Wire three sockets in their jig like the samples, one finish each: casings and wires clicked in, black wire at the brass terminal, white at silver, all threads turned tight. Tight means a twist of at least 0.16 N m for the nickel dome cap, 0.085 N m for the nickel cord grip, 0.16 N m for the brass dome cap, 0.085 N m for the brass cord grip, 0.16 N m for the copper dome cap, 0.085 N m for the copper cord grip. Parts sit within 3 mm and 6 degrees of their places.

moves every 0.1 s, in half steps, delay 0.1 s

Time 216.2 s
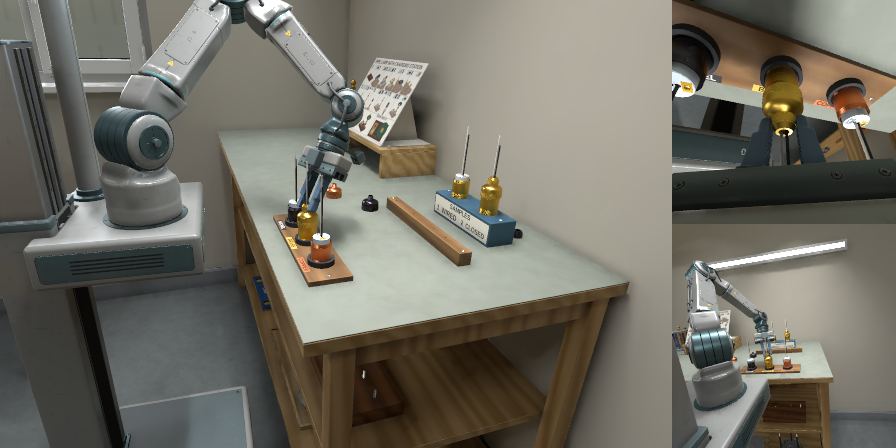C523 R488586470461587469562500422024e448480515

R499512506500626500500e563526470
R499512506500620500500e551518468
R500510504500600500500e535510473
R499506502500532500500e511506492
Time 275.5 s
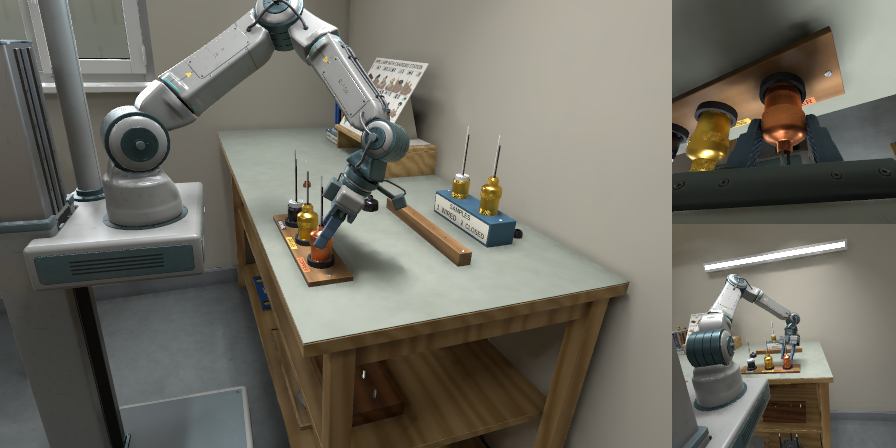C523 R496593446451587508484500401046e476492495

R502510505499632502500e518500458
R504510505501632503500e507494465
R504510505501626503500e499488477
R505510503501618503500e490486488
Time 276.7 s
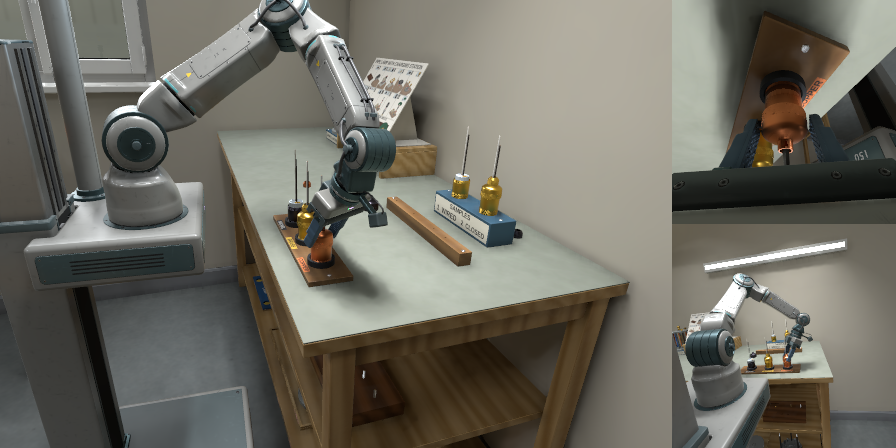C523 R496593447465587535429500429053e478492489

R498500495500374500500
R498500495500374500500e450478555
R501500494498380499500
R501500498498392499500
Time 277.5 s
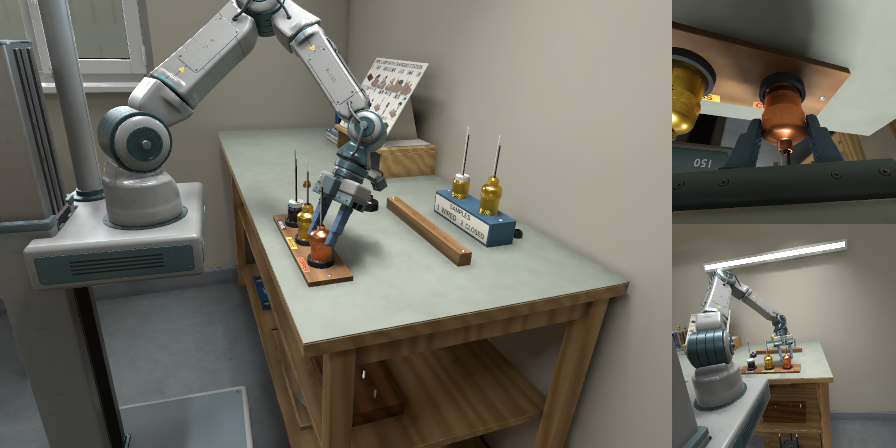C523 R496593445460587470560500420046e465486504

R497512505502626501492e560538451
R497512505500630500500e552532446
R499512506500630500500e541520445
R500512504502630501500e530510448
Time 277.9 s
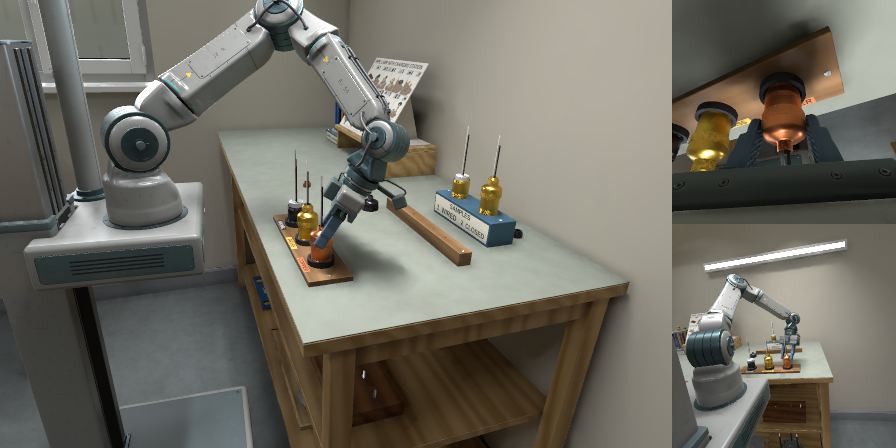C523 R496593446451587508484500401046e476492495

R502512505501630503500e519500456
R502512505501630503500e507492465
R504512505501626503500e498486478
R504512505501620503500e490484490
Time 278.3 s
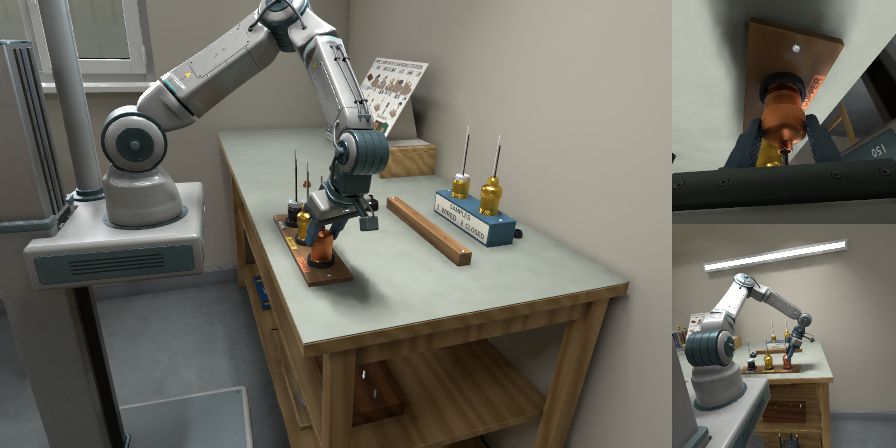C523 R496593446471587540420501440046e479491486

R504510502501592503500e489488499
R501508503501550503500
R502506501499522502500
R500506500
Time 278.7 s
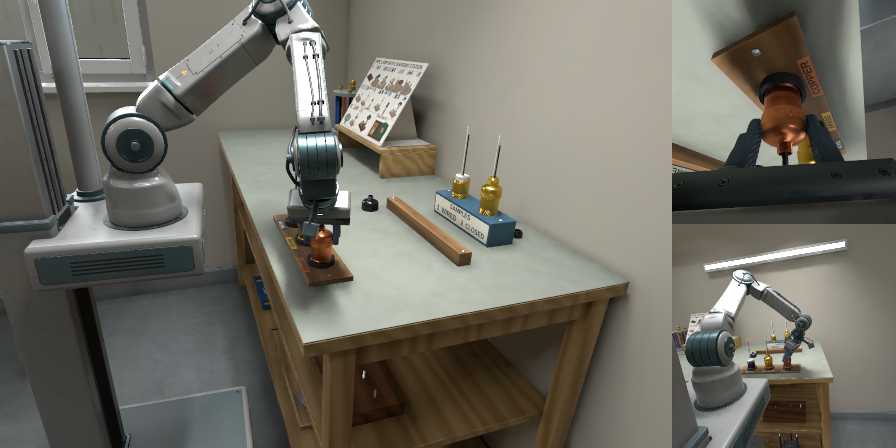C523 R497594447503586550400501504047e477489484

hold
hold
R500502500
R500498500501506503510
R500496500501506503507
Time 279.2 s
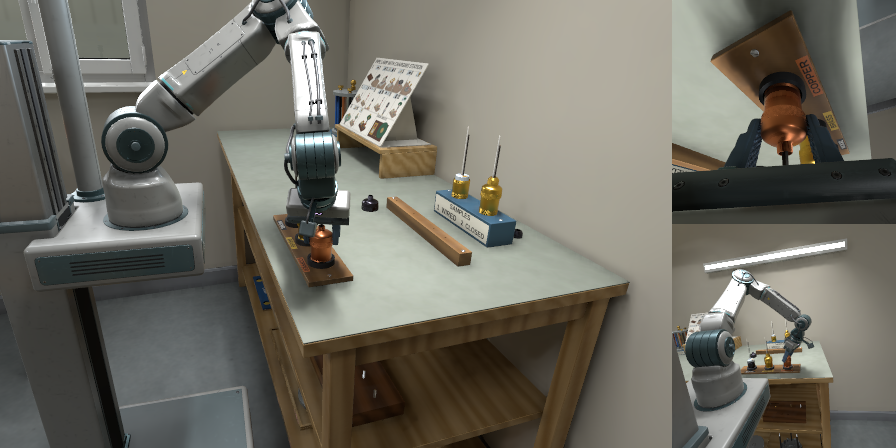C523 R497594447504587550400501507046e476488485

R503494499
hold
hold
hold
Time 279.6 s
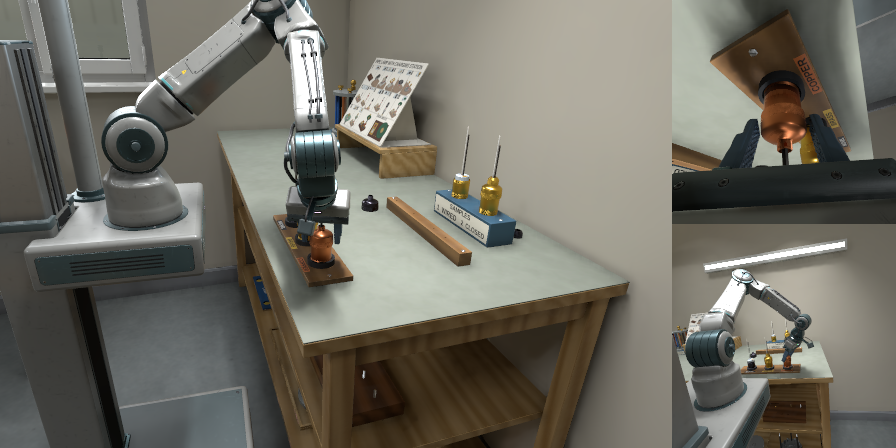C523 R497593447504587550400500509053e476488485

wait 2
R498482490
R497466480
R498456474
R497454476
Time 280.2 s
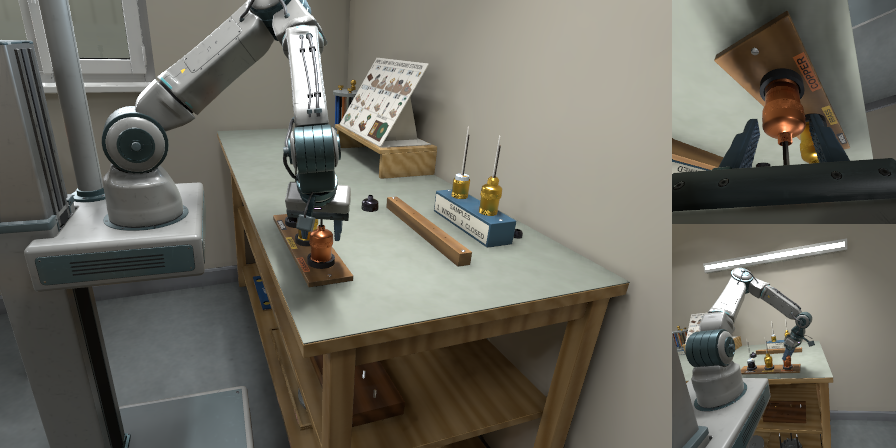C523 R497590445505587550400500510053e475486484

R500432484e470468497
R499408493e453456507
R496394507501496498500e435446515
R494392524501494498491e424444519
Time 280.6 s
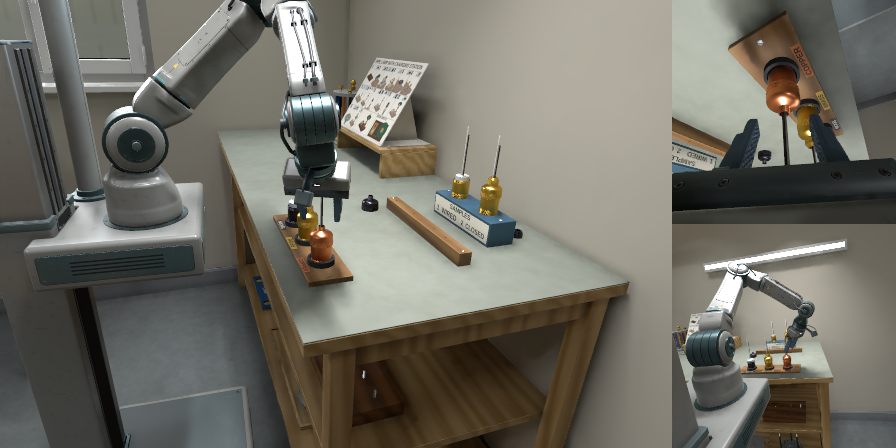C523 R497579441505587550401500510053e468479483

R491400550500488500500e415448532
R487412575500482500500e409454540
R485440587500480500500e418466540
R487464584500482500500e434478535
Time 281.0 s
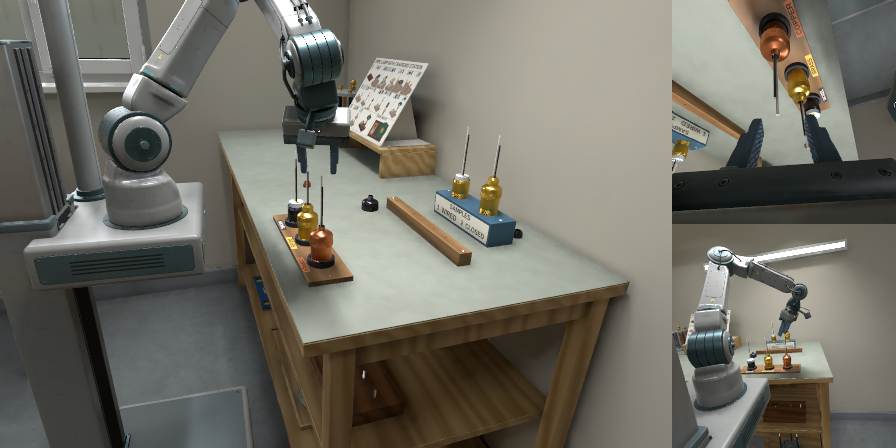C523 R495556451502587550400501502044e452469489

R491484568502486501500e456490527
R493492555502488501500
R489496567502484501500
R485496592500480500500
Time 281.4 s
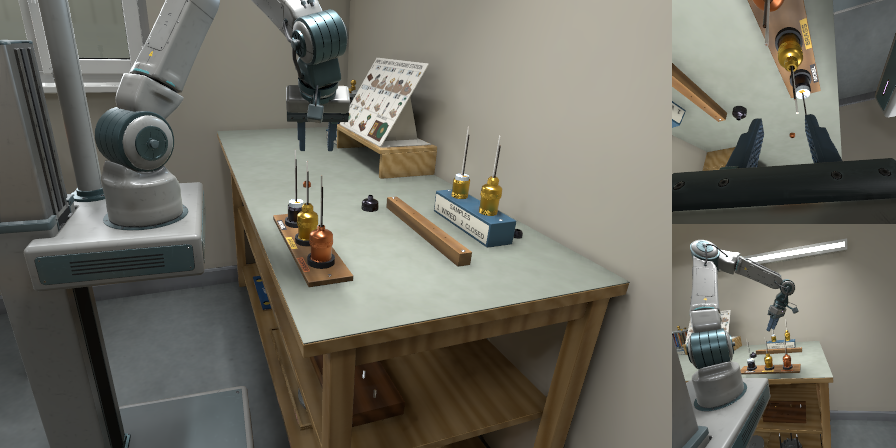C523 R494551464497587550400501493044e441466496

R483498618500474500500e447500544
R481502628500472500500e449506550
R481512633500470500500e456512549
R481518633500470500500e460514545
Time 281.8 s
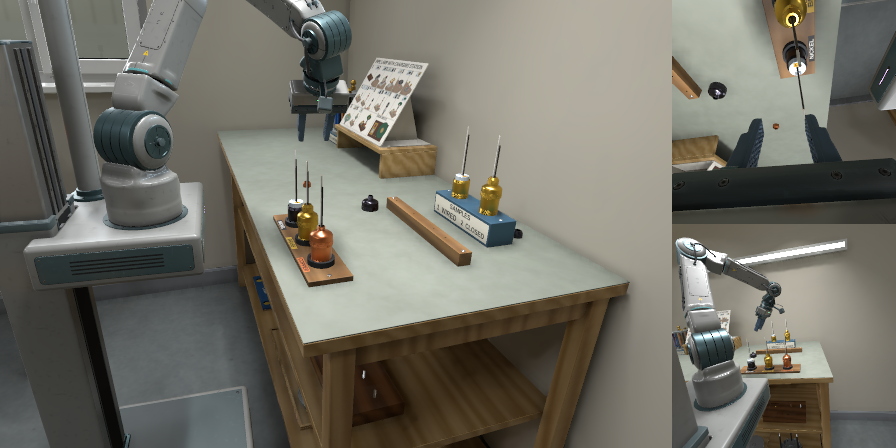C523 R491550487488587548403500475044e431465504

R480524630500472500500e469518545
R481532628502472501500e477524547
R482542627502472501500e486530552
R483548625500474500500e491536554
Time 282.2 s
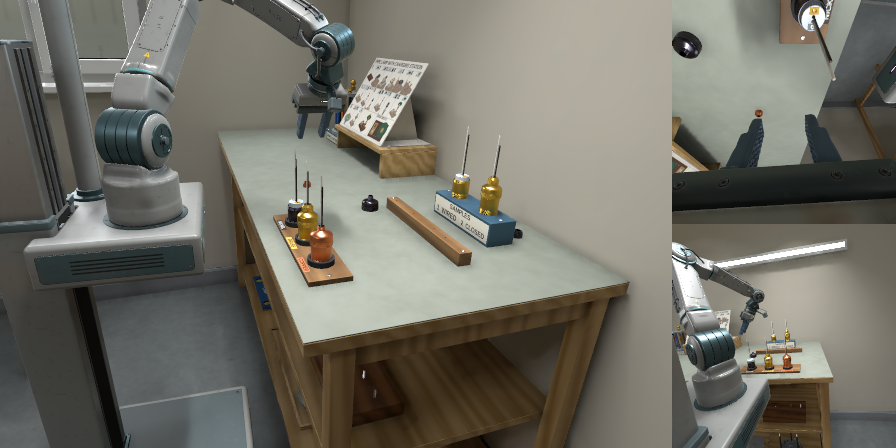C523 R488555514478587545410500456044e425469514

R482556622501474498500e495542556
R483564618503476499500e501548557
R485570612502476501500e506556557
R486574611500476500500e508560557
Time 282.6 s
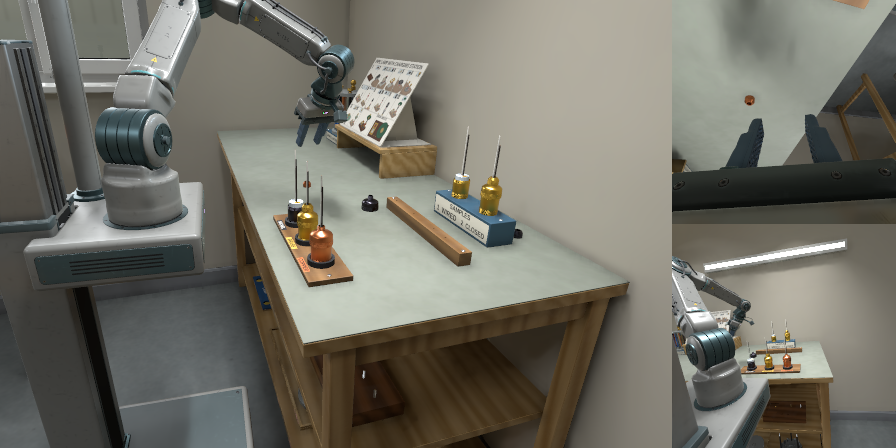C523 R486564536471587540419500441044e424478525

R486576611501476498500e509564555
R485576610503476499500e510566553
R486576606502478501500e514572550
R489576601500478500500e514572546
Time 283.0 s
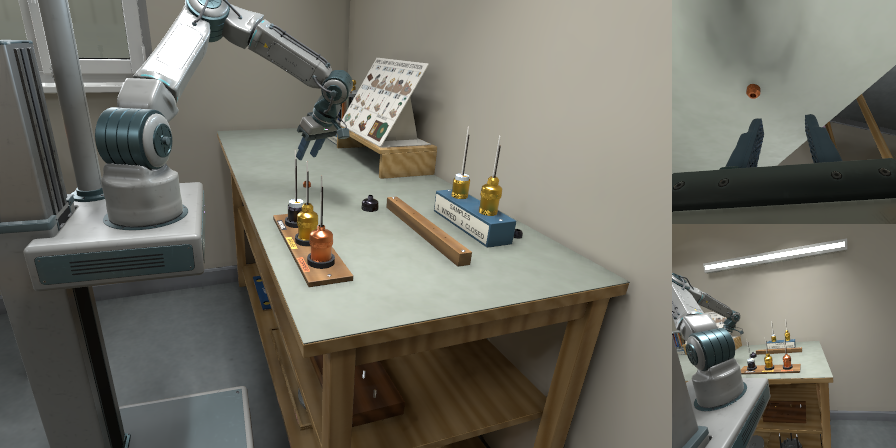C523 R483579559464587535430500428044e426491537

R493570576501484498500e515562535
R496562546501490498500e512548524
R500538516e510528512
R503514504e504510505
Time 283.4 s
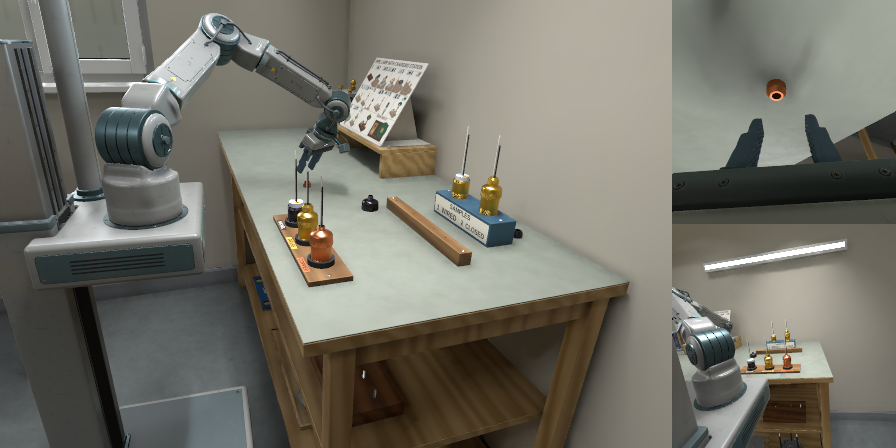C523 R481596578460587529441500419044e429503544

hold
hold
hold
hold
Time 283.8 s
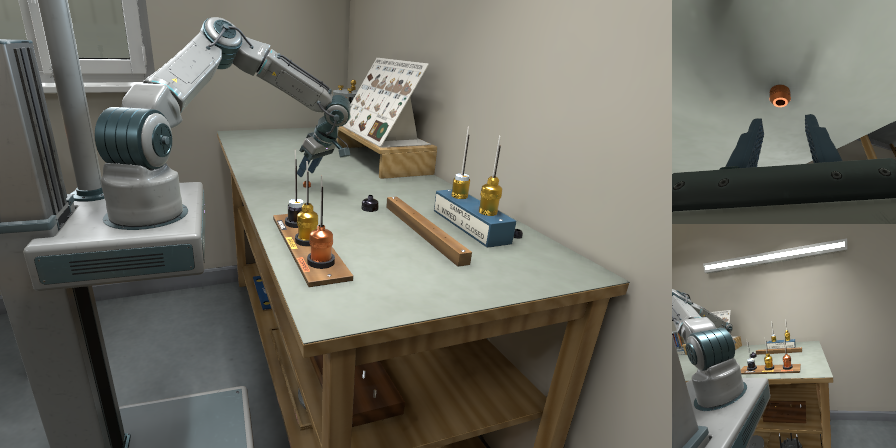C523 R481598578460587529442500419044e429505545

hold
R501498498
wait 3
R504526502500500500493
R507550504
R505552503
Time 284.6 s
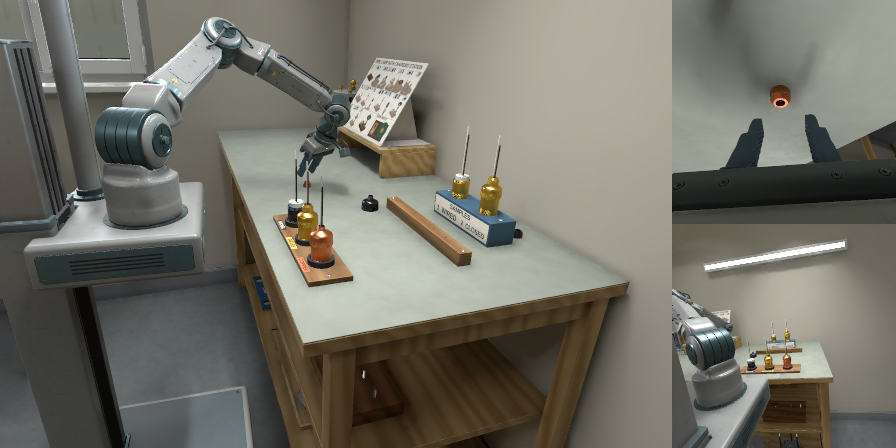C523 R482599578460587529442500419038e430505545

R502532501502500501500
R498514499
hold
hold
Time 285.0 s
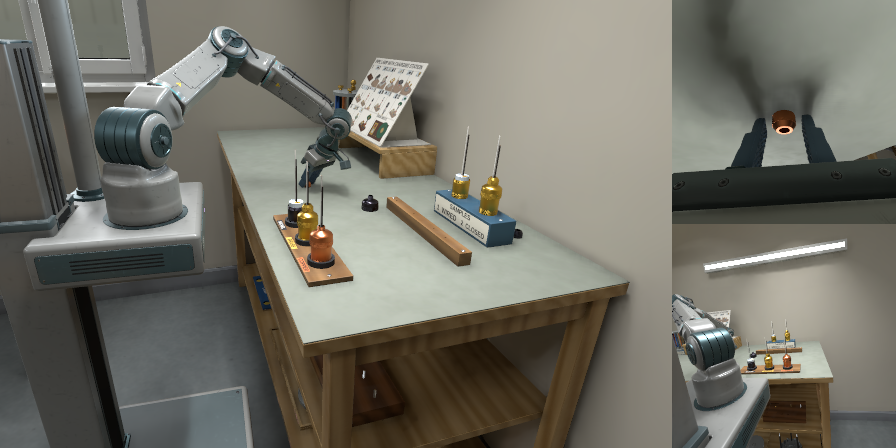C523 R482607578459586530442500419037e432510546

R501498498500500500477
Re496506503
hold
hold
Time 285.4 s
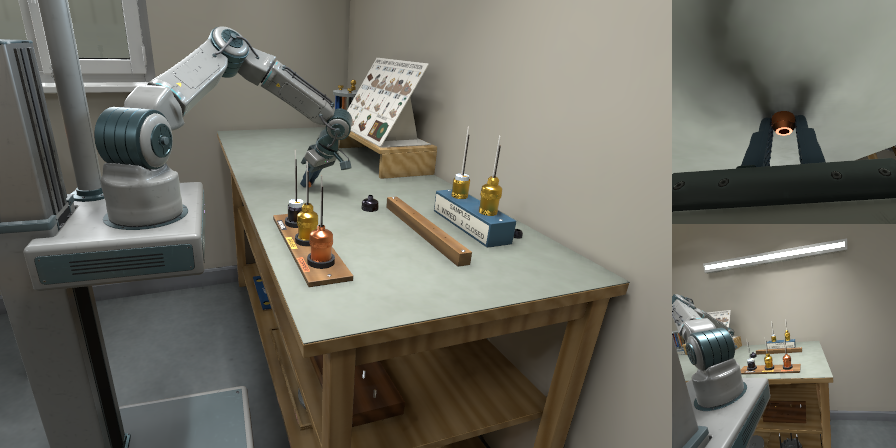C523 R483607578459586530441500419024e432510546

hold
R500500500
hold
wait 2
R500470500
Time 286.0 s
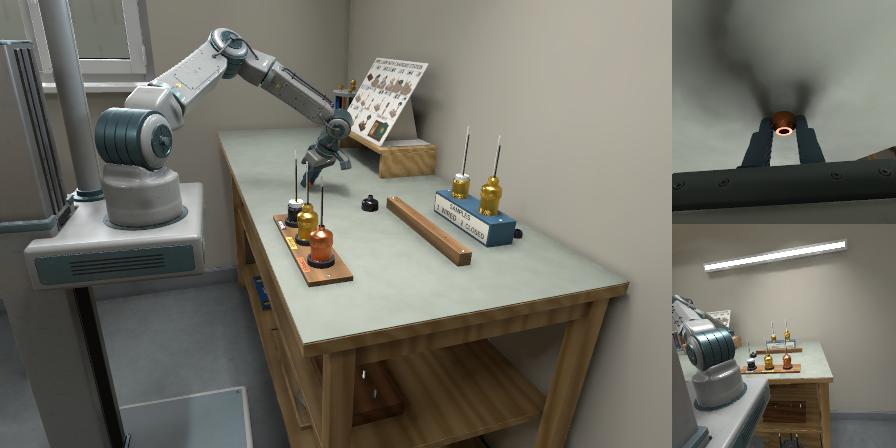C523 R483607579459586530442500419024e432511547

R501442494500498500500
R507430461500486500500
R515440422500474500500e507462479
R523450390500464500500e518466475
